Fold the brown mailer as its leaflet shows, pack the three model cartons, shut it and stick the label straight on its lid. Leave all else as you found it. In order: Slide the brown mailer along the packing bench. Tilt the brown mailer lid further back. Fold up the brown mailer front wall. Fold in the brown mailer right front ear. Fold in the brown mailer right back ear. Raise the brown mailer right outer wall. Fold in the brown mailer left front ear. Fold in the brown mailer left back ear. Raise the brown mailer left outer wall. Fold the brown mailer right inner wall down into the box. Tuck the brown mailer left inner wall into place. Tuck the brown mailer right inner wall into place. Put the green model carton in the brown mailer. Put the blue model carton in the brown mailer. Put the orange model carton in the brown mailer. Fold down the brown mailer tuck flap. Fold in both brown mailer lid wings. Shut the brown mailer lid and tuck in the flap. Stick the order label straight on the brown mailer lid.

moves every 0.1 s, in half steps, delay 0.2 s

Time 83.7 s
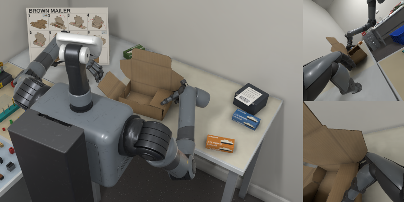C542 R526789578418554518537528588077t517476616i528595626m506544575r487540567e536769460 L438789608539591485416542534051t516487623i527419624m506419625r484419621e384741543

hold
L501500501
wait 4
Ri499497501
hold
hold
Ri499498500
hold
Ri500499500 L506500497500498500500
L516504479500496500500
L527506464500494500500
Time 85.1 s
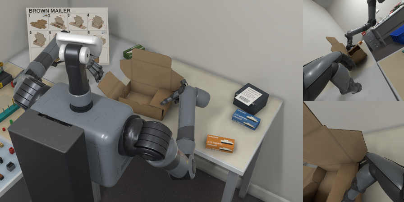C542 R526789578418554518537528588077t517476616i528595626m506544575r487540567e536769460 L437788608539591485416542533051t516487623i527419624m506419625r484419621e384741543

L533496462504492499500
L538484467511490498500
L541474476517490498500
L543470482521490497500e464504468
